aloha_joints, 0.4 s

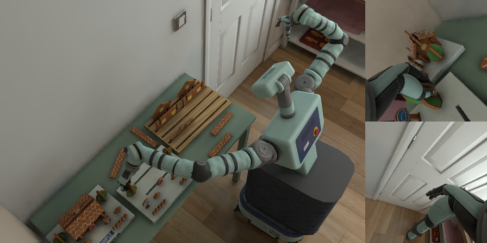R joints 111 122 -35 118 157 -142 112, 379 -410 295, 0 0 -100, 87 -50 0, 81, tips 13 -10 103, 18 89 104, 3 90 105. L joints 131 91 -122 63 107 -97 111, 568 655 90, -7 2 -100, -5 -100 -2, 4, tips 13 -31 104, 17 -47 106, 4 -48 105. Torso joints 79. Base. Camera -87 1036 1647, 35 -43 -83, -81 -58 -4
[2.288, 1.593, -2.122, 1.098, 1.873, -1.691, 1.942, 0.05, 0.013, -0.031, 0.104, 0.017, -0.047, 0.106, 0.004, -0.048, 0.105, 1.941, 2.135, -0.619, 2.062, 2.743, -2.473, 1.947, 1.00, 0.013, -0.010, 0.103, 0.018, 0.089, 0.104, 0.003, 0.090, 0.105, 0.079, 0.000, 0.000, 0.000]

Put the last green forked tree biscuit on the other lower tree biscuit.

[2.239, 1.585, -2.129, 1.114, 1.852, -1.644, 1.969, 0.00, 0.014, -0.039, 0.102, 0.017, -0.041, 0.103, 0.004, -0.045, 0.104, 1.941, 2.136, -0.619, 2.062, 2.743, -2.473, 1.947, 1.00, 0.013, -0.010, 0.103, 0.018, 0.089, 0.104, 0.003, 0.090, 0.105, 0.079, 0.000, 0.000, 0.000]
